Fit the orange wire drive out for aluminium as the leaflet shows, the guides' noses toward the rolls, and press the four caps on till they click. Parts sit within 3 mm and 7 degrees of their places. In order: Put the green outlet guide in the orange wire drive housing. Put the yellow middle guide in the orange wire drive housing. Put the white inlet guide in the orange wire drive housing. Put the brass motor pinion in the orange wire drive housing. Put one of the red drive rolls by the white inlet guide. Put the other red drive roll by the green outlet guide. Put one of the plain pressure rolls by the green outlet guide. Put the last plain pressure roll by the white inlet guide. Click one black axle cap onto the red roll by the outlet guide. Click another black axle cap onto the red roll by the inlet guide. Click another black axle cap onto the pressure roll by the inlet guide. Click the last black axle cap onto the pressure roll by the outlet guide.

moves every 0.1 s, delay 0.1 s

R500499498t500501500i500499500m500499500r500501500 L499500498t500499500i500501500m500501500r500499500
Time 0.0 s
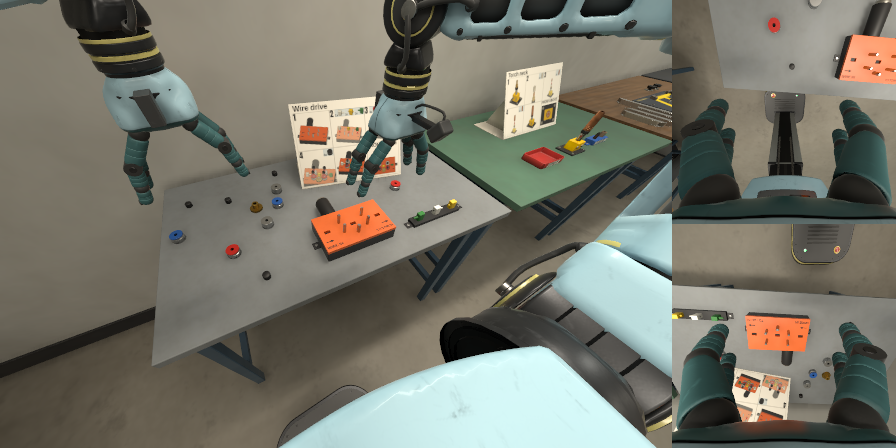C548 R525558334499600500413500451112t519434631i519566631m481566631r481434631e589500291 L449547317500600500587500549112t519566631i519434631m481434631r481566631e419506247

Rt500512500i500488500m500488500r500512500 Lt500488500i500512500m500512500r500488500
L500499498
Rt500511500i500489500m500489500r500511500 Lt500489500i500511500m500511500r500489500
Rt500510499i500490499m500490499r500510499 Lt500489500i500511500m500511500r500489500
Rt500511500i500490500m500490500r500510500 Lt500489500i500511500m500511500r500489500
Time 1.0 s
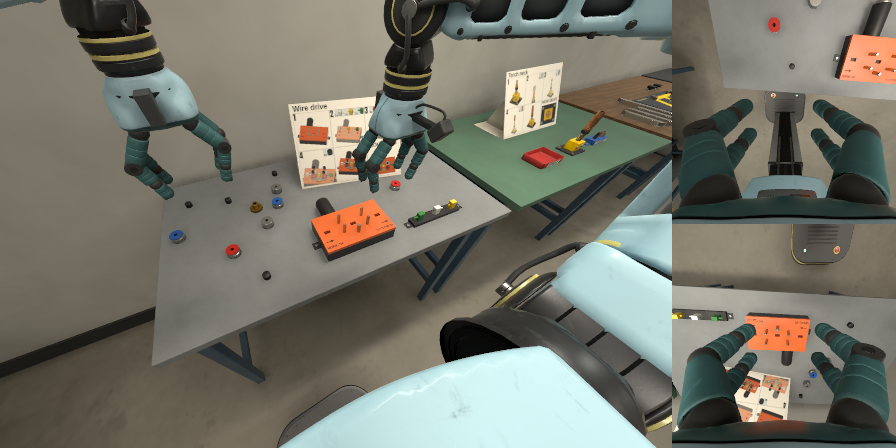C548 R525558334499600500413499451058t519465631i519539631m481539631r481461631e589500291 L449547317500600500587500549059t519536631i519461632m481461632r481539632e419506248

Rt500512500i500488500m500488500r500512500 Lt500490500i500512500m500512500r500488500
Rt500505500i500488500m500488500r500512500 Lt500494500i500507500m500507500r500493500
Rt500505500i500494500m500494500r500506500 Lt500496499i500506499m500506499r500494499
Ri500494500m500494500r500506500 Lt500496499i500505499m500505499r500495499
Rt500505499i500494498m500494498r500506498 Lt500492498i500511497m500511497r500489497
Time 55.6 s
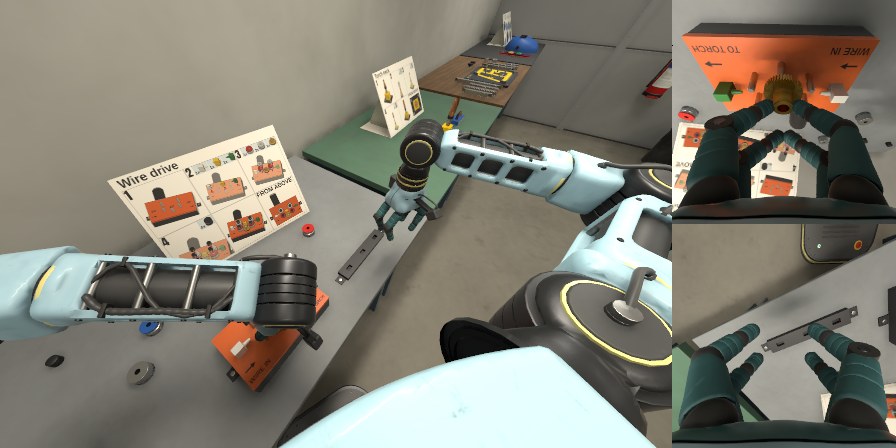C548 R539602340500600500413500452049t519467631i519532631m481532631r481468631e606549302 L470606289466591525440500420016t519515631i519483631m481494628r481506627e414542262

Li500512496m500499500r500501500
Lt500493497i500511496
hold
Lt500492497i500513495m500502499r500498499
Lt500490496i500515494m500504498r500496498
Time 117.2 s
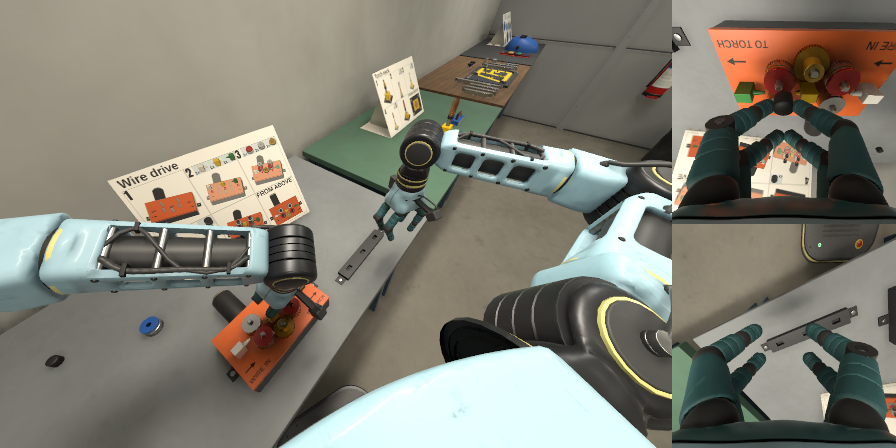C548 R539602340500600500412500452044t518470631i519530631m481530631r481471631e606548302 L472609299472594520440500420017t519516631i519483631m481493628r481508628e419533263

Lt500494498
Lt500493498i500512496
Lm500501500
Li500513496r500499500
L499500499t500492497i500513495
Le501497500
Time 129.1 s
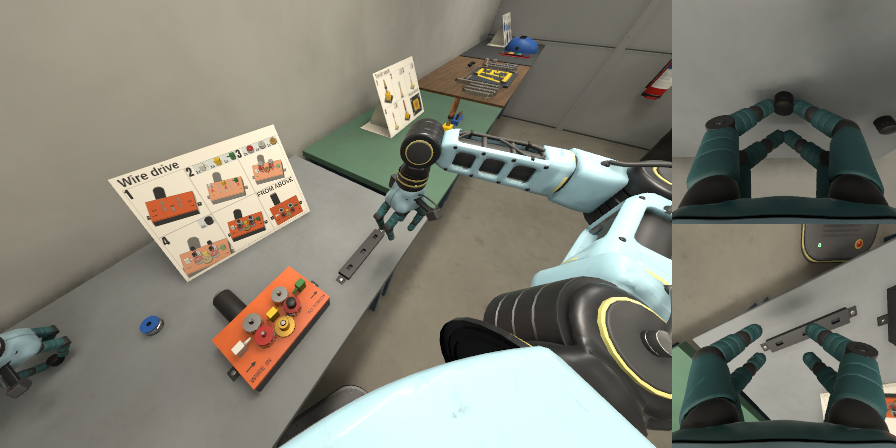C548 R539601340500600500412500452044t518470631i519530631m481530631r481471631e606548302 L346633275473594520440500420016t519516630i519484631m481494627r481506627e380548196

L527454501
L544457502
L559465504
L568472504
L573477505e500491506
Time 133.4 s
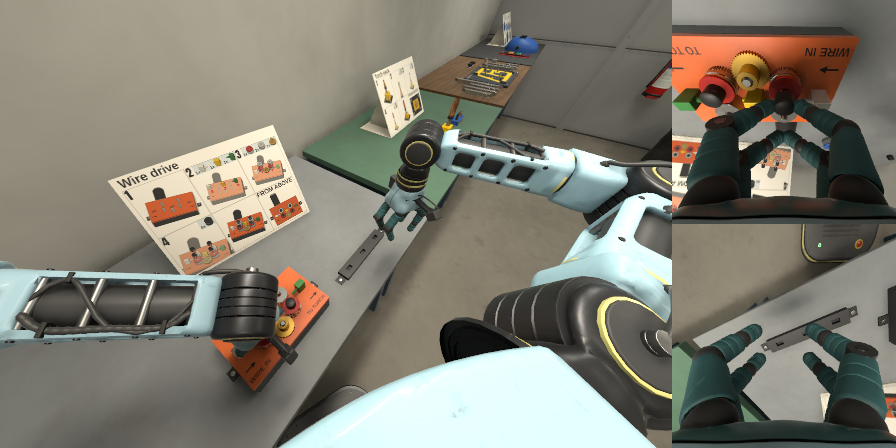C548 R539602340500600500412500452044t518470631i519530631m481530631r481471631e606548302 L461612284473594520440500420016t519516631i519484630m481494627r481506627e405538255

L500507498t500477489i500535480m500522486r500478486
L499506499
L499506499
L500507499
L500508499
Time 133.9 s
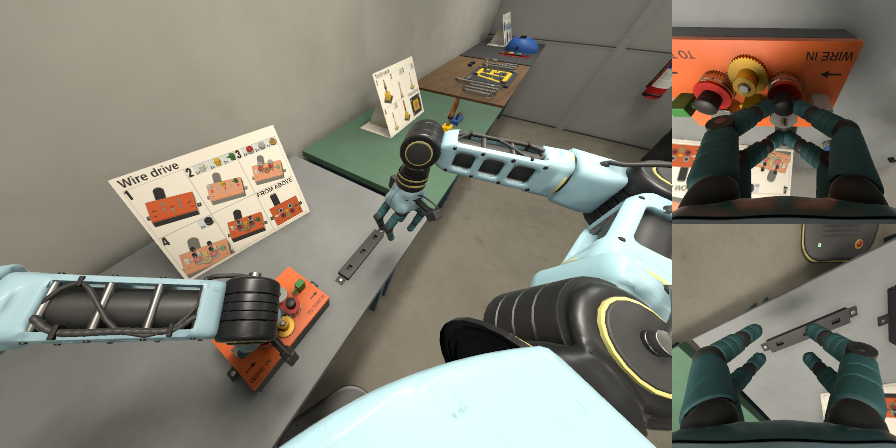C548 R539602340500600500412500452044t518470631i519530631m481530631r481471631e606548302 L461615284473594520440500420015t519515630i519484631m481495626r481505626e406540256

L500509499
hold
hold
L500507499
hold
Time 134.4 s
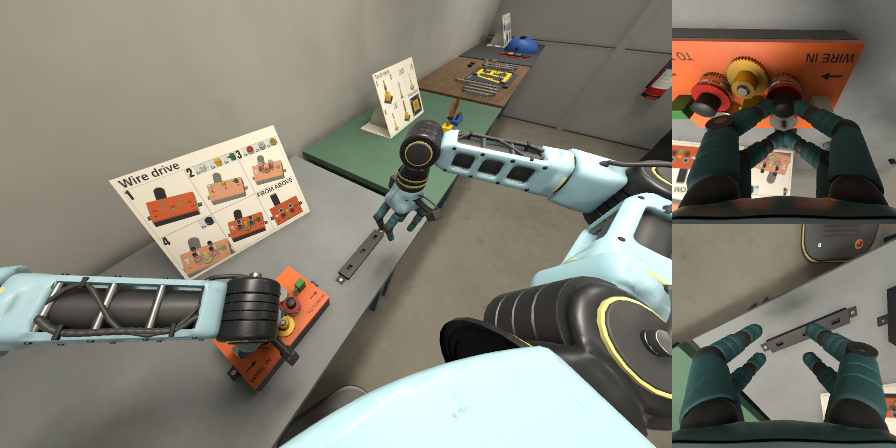C548 R539602340500600500412500452044t518470631i519530631m481530631r481471631e606548303 L462616284473594520440500420015t518515630i519484630m481495626r481505626e406541256

hold
L500503499
L500500499
L500497499
L500495499
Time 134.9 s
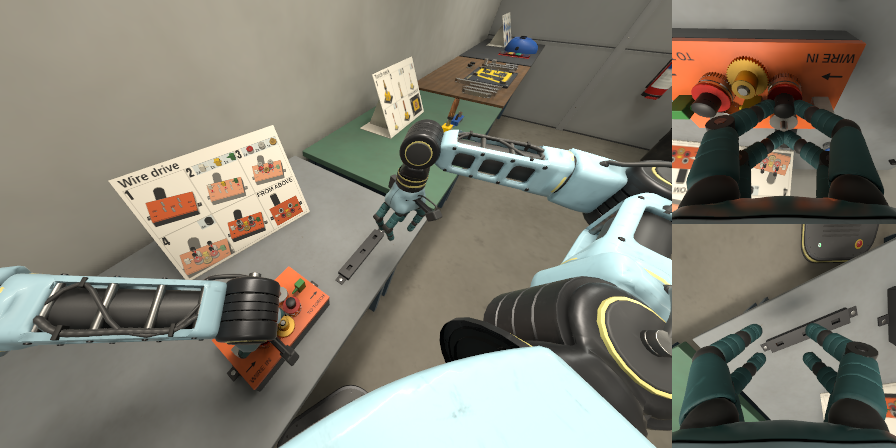C548 R539602340500600500412500452044t518470631i519530631m481530631r481471631e606548302 L462616284473594520440500420015t519516630i519485630m481495626r481505626e406541256

hold
hold
L500497498
hold
hold
Lt500482492i500527486m500517490r500483490
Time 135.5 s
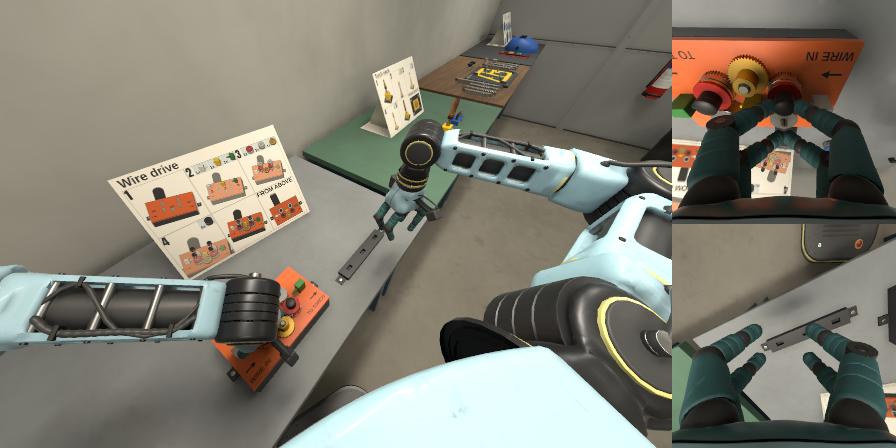C548 R539602340500600500412500452044t518470631i519530631m481530631r481471631e606548302 L462615284473594521440500420015t519516630i519485631m481495626r481505626e406540256

Lt500494498i500510497m500506497r500494497
Lt500501500i500499500m500499500r500501500
Lt500503500i500497500m500497500r500503500
Lt500505499i500495499m500495500r500505500
Lt500507500i500493499m500489502r500511502
Lt500505500i500495500m500487503r500512503
Lt500502500m500488503r500511503
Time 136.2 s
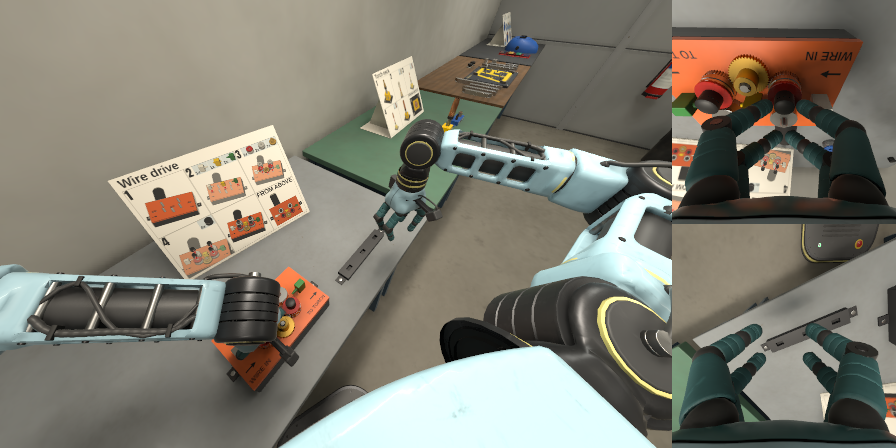C548 R539602340500600500412500452044t518470631i519530631m481530631r481471631e606548302 L462615284473594520440500420026t519522630i519479631m481490627r481511627e406540256

Lt500500501m500492502r500508502
L500499499
Lm500497501r500503501
hold
hold
L496489498e497491496
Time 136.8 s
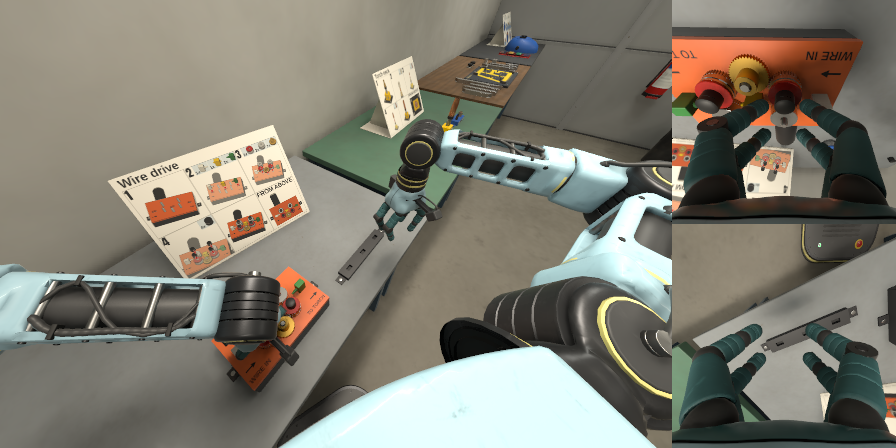C548 R539602340500600500412500452044t518470631i519530631m481530631r481471631e606548302 L462614284473594520440500420031t519524631i519476631m481477631r481523631e406540256

L490480496
L473479493
L455485489
L440492487
L432495485r500501500
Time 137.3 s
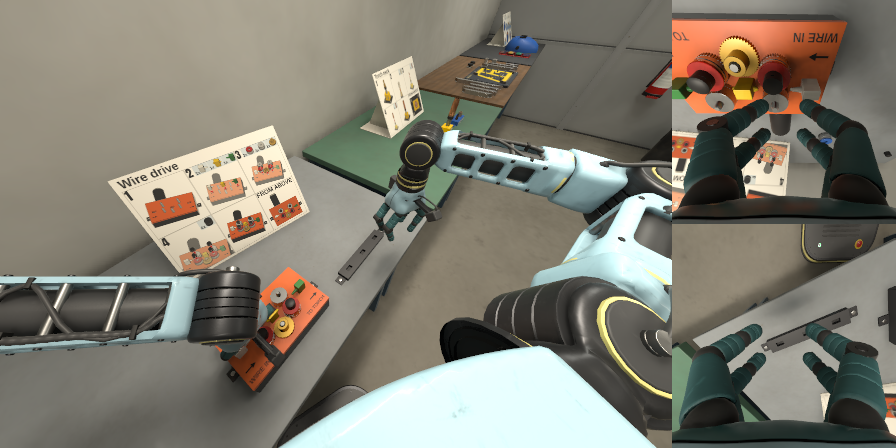C548 R539602340500600500412500452044t518470631i519530631m481530631r481471631e606548302 L455609282473594521440500420031t519524632i519476631m481477631r481523631e399536249

L429496484
L428497484e464501423
L429497484
L429497484
L428498484
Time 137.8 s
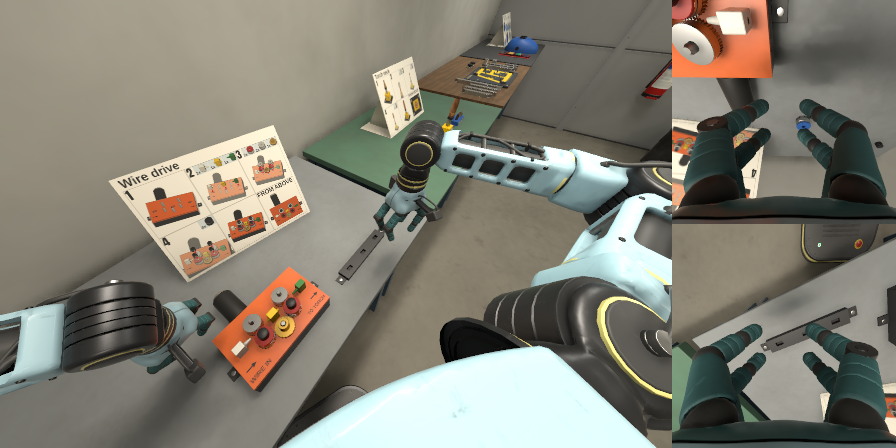C548 R539602340500600500412500452044t518470631i519530631m481530631r481471631e606548302 L428608277473594521440500420031t519524632i519476631m481477631r481524631e384536221

L428500484
L427502483
L427503484
L427504484
L428505484
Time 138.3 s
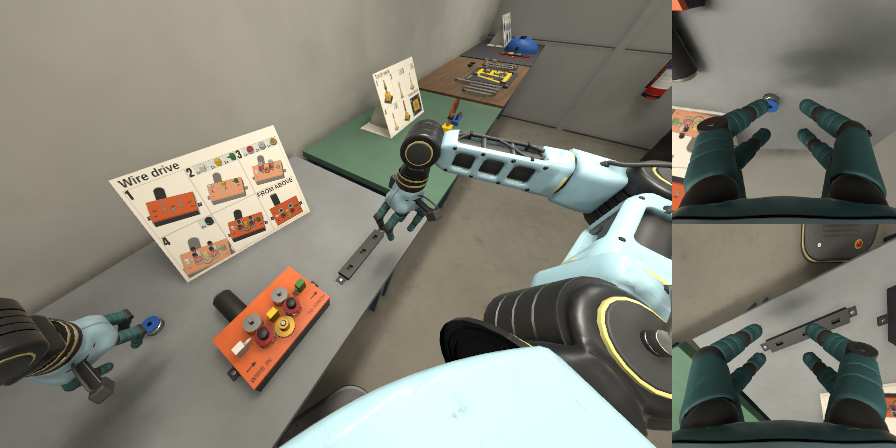C548 R539602340500600500412500452044t518470631i519530631m481530631r481471631e606548302 L400607271474594521440501420031t519524632i519476631m481477631r481524631e381543193

L428507484
L428508483
L427510483
L428510484
L428512484
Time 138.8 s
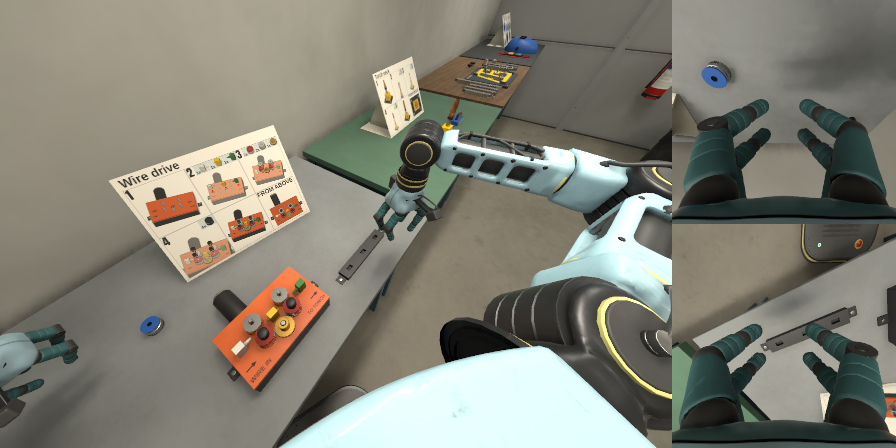C548 R539602340500600500412500452044t518470631i519530631m481530631r481471631e606548302 L373610266474594520440501420031t519524632i519476631m481477631r481524631e385549178

L428513484
L428514484
L429514484
L430513485
L432513486e492495520
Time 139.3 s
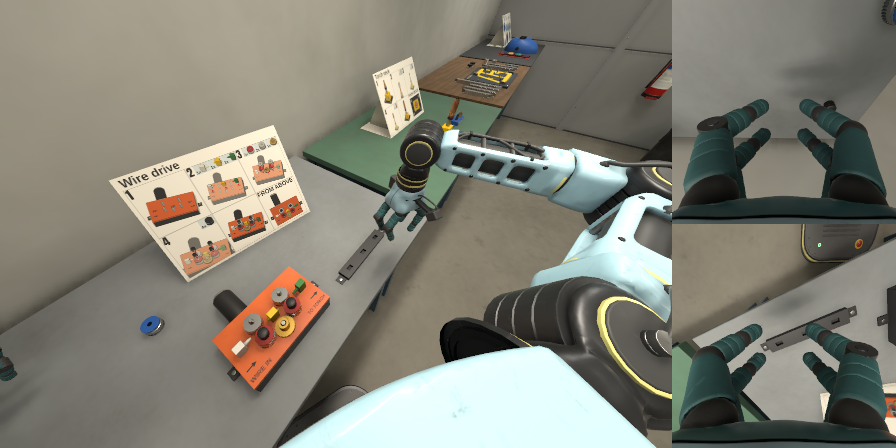C548 R539602340500600500412500452044t518470631i519530631m481530631r481471631e606548302 L345616260474594520440501420031t519524632i519476631m481477631r481524631e385550177

Re499498501 L437512487e492493524
L444511488
L458514491
L472517494500500502500
L486517497
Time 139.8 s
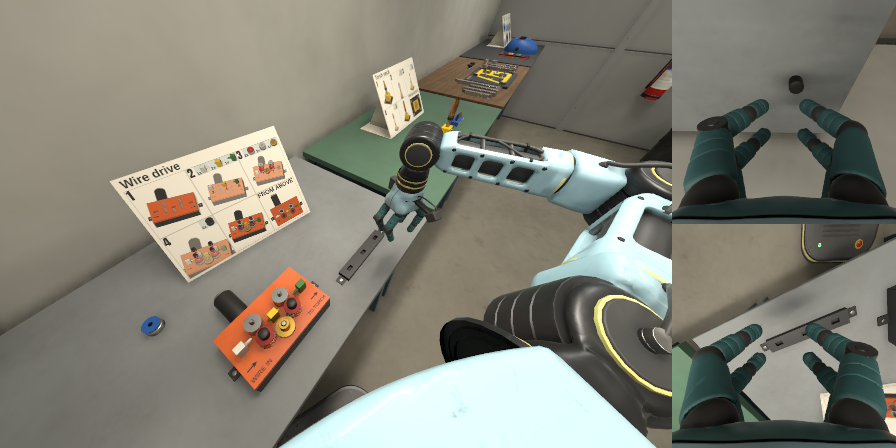C548 R539602340500600500412500452044t518470631i519530631m481530631r481471631e607548302 L322622255474594520440501420031t519524632i519476631m481477631r481524631e382549186

L494514498
hold
L500504499
hold
L501500500
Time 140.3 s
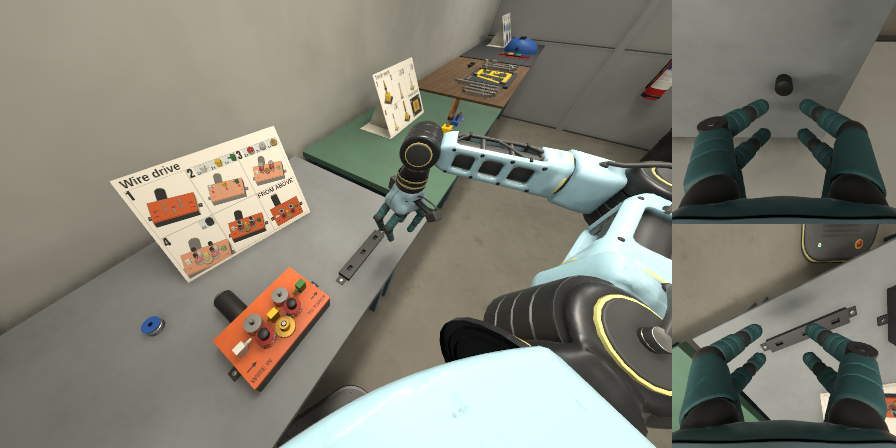C548 R539602340500600500412500452044t518470631i519530631m481530631r481471631e607548302 L318627254473594520440500420031t519524632i519476631m481477631r481524631e382549189

hold
hold
hold
hold
L501499500
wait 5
L503507498
L504514497
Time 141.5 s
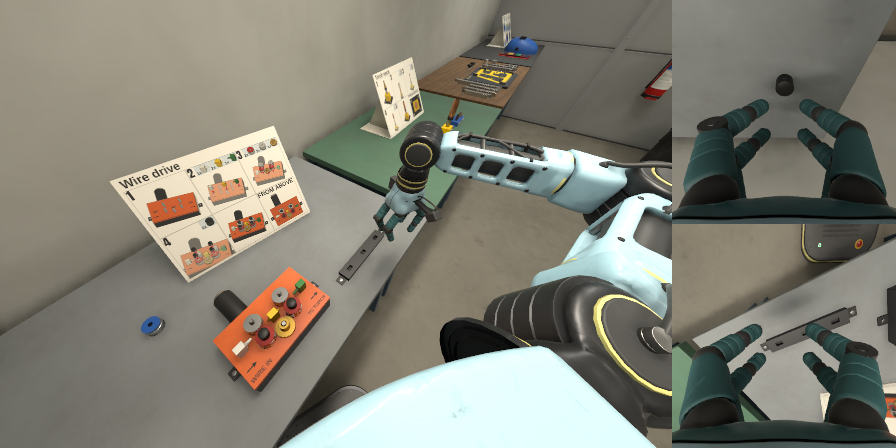C548 R539602340500600500412500452044t518470631i519530631m481530631r481471631e606548302 L318627254473594520440500420031t519524632i519476631m481477631r481524631e381549189

L503518497
L502517498t500494499i500505500m500504500r500496500
L501513499
L501509499t500494499m500504500r500496500
Lt500495500i500505500m500504500r500496500
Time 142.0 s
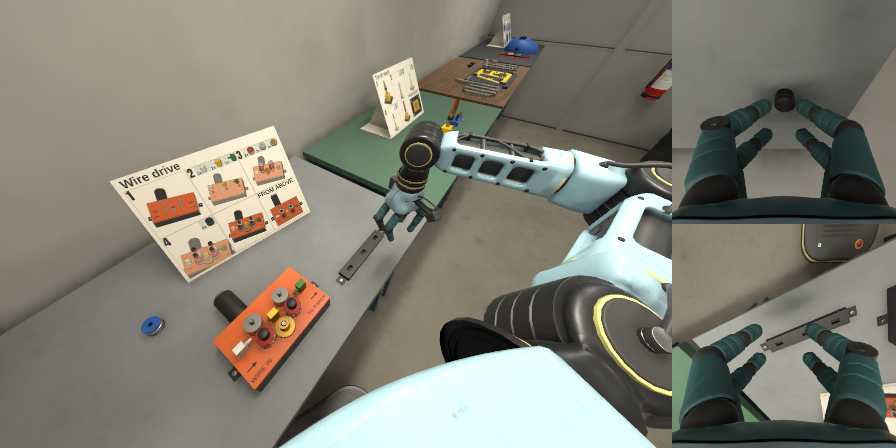C548 R539602340500600500412500452044t518470631i519530631m481530631r481471631e607548302 L318633254473594520440500420023t519519631i519480631m481479631r481521631e381551191

Li500504500m500504500r500496500
Lt500501500i500499500m500504500r500496500
Lt500499500i500501500m500501500r500499500
Lt500491497i500514495m500512496r500488496
Lt500482493i500527488m500523489r500476489
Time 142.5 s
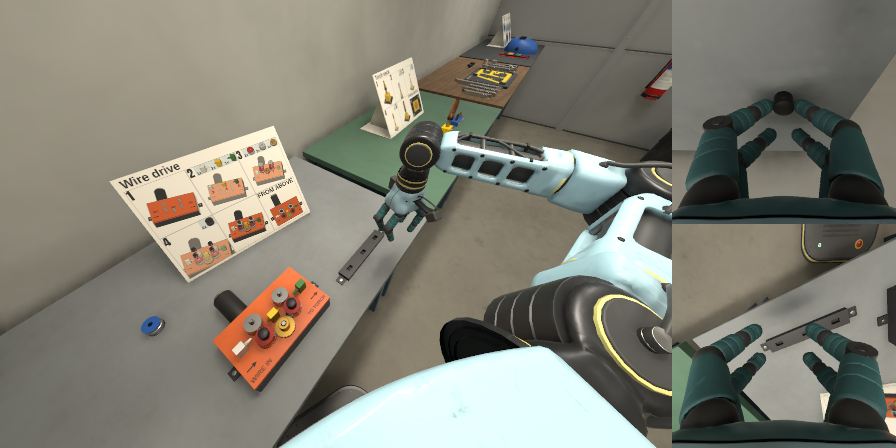C548 R539602340500600500412500452044t518470631i519530631m481530631r481471631e606548302 L318634254473594520440500420020t519517631i519481631m481484631r481517631e381551191

Lt500478489i500533482m500530483r500470483
Lt500481491i500530484m500519489r500481489
Lt500483493i500527487m500514493r500487493
Lt500485494i500525489m500511495r500489495
Lt500486495i500524490m500510496r500491496
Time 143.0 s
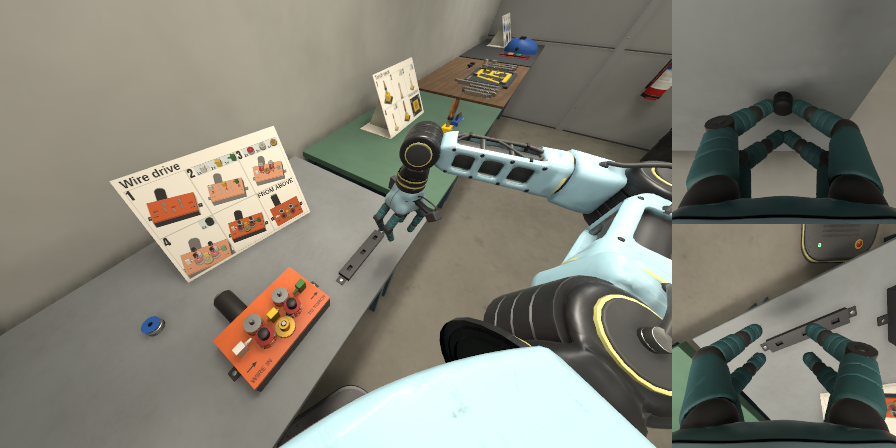C548 R539602340500600500412500452044t518470631i519530631m481530631r481471631e606548302 L318634254473594520440500420015t519515630i519483631m481495627r481505627e381551191

Lt500487495i500522491m500509496r500492496
Li500521491m500507496r500493496
Lt500488496i500519492m500506497r500494497
L501497499t500490496i500517493m500504498r500496498
L502487499t500490497i500516494m500503499r500497499
L504475500
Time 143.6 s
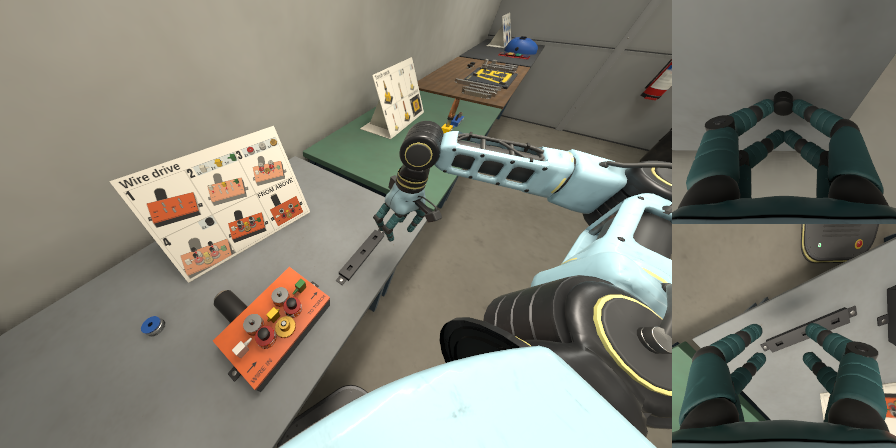C548 R539602340500600500412500452044t518470631i519530631m481530631r481471631e606548302 L318634253473594520440500420016t519515631i519483631m481494627r481507627e381551191

L514462503t500490497m500503499r500497499
L527455506t500491497i500515495m500502499r500498499
L544459511i500514495m500501499r500499499
L558467514t500492498i500512496m500500499
L567475517t500493498m500499500r500501500
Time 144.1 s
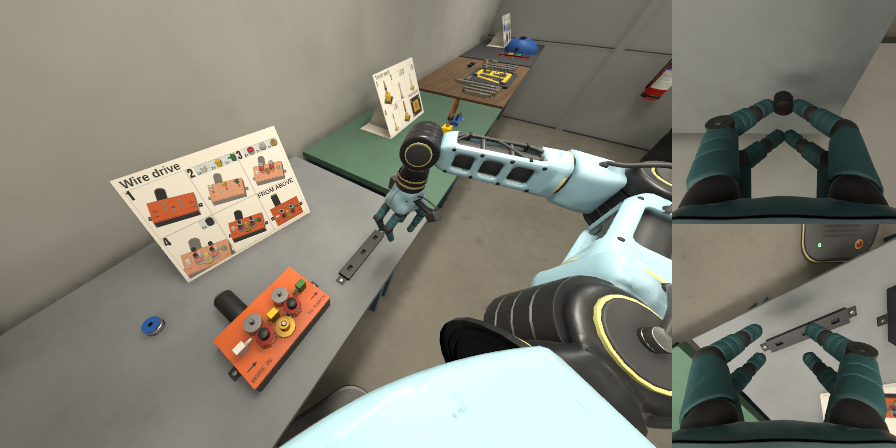C548 R539602340500600500412500452044t518470631i519530631m481530631r481471631e606548302 L327620256473594521440500420017t519515631i519483631m481494628r481507628e383549184

L572480518
L574483518i500511496
L574484518
L575485518
L575486518
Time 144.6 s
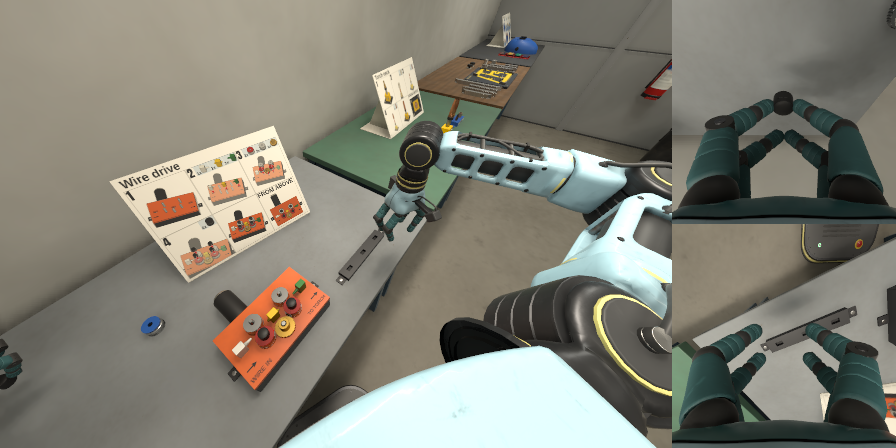C548 R539602340500600500412500452044t518470631i519530631m481530631r481471631e606548303 L354613263472594520440499420017t519516631i519483631m481493628r481508628e385550178

L576488518
L575490518
Re500501500 L576492518e491488532
L576493518e491486541
L576494518e492482549
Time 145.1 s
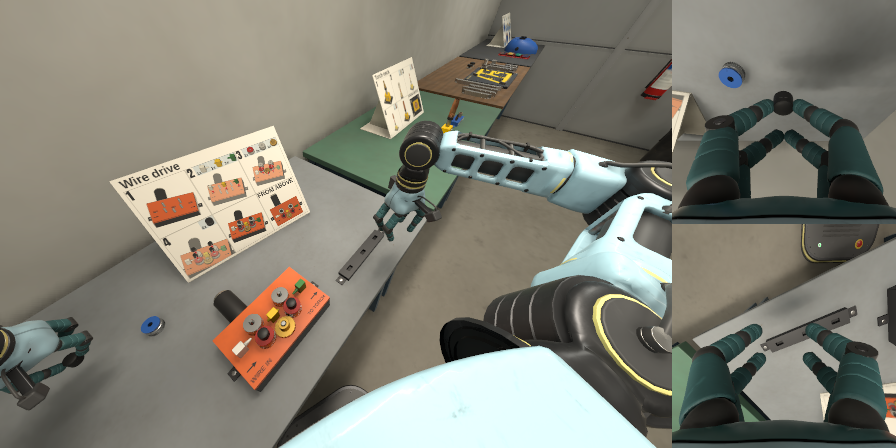C548 R539602340500600500412500452044t518470631i519530631m481530631r481471631e606548303 L383608271472594521440499420017t519516631i519483631m481493628r481508628e383548184

L575496518e495482558
L575498518e499481565
L576500518
L576502518
L577503517
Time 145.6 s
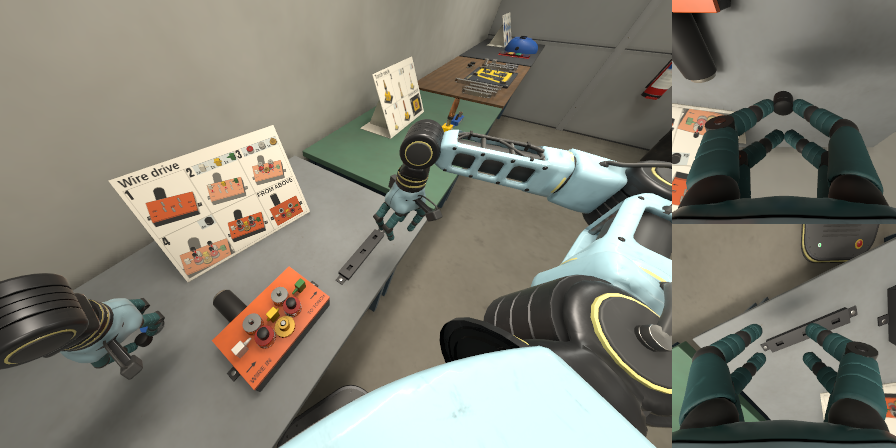C548 R539602340500600501412500452044t518470631i519530631m481530631r481471631e606548302 L412606279472594520440499420017t519516631i519483631m481493628r481508628e380540206

L576503517501500499500
L575503517e532495576
L570503516e537496569
L563503514
L553504511
